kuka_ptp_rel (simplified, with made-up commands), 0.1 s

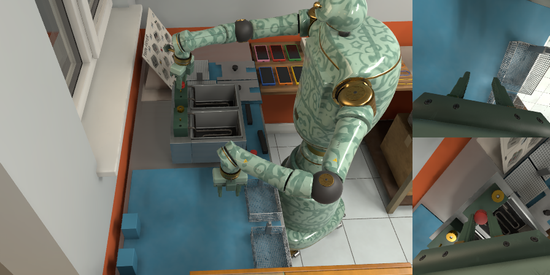R joints 85 7 -61 52 103 -127 113, 622 -110 238, 10 -6 -99, -50 -87 0, 26. L joints 72 63 -76 100 111 -103 -20, 458 361 133, 0 0 -100, -100 -2 0, 50. Torso joints 369. Base. Camera 552 1066 1226, -2 -66 -75, -100 4 -1

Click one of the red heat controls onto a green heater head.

R: PTP_REL {A1 0.02, A2 -0.06, A3 -0.01, A4 -0.08, A5 -0.03, A6 0.02, A7 -0.02}
R: GRIP(1.1)
L: PTP_REL {A1 -0.02, A2 0.01, A3 0.01, A4 -0.04, A5 0.00, A6 0.03, A7 -0.07}
